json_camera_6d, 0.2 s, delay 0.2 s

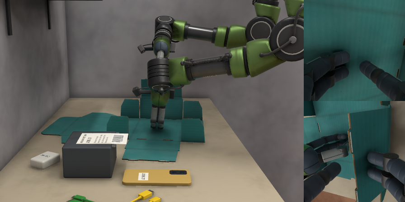R 28 -72 1252, -5 97 -24, 10 25 96, 34, tips 0 -26 145, 12 25 146, -12 25 147. L 20 67 1193, -6 81 59, 13 -58 81, 13, tips 0 16 145, 12 -14 146, -12 -14 147. Base. Camera 363, 0 -97 -23
{"right": {"position": [0.028, -0.072, 1.252], "rotation": [-0.994, -0.028, 0.106, 0.096, 0.246, 0.965], "gripper": 0.034, "thumb": [0.000, -0.026, 0.145], "index": [0.012, 0.025, 0.146], "middle": [-0.012, 0.025, 0.147]}, "left": {"position": [0.020, 0.067, 1.193], "rotation": [-0.990, -0.120, 0.068, 0.125, -0.579, 0.806], "gripper": 0.013, "thumb": [0.000, 0.016, 0.145], "index": [0.012, -0.014, 0.146], "middle": [-0.012, -0.014, 0.147]}, "base": [0.000, 0.000, 0.000]}

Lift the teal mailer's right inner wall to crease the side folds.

{"right": {"position": [0.035, -0.107, 1.314], "rotation": [-0.994, -0.028, 0.107, 0.097, 0.247, 0.964], "gripper": 0.033, "thumb": [0.000, -0.024, 0.145], "index": [0.012, 0.023, 0.146], "middle": [-0.012, 0.022, 0.146]}, "left": {"position": [0.021, 0.070, 1.193], "rotation": [-0.990, -0.124, 0.069, 0.128, -0.576, 0.807], "gripper": 0.028, "thumb": [0.000, 0.015, 0.145], "index": [0.012, -0.015, 0.146], "middle": [-0.012, -0.043, 0.152]}, "base": [0.000, 0.000, 0.000]}
